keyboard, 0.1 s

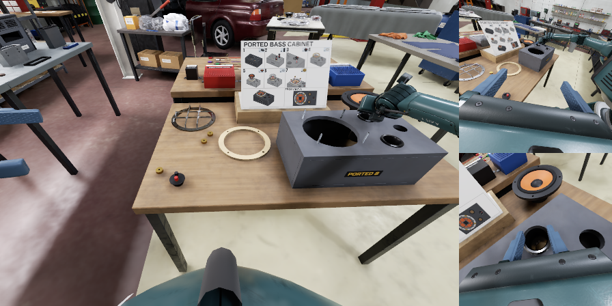R 517 353 605, 37 60 71, 89 1 -47, 46. L -287 161 205, 86 22 47, 47 5 -88, 110. Base. Head -2 43. Camera 534, 0 68 74, 100 0 0

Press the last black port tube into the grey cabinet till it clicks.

R> f3
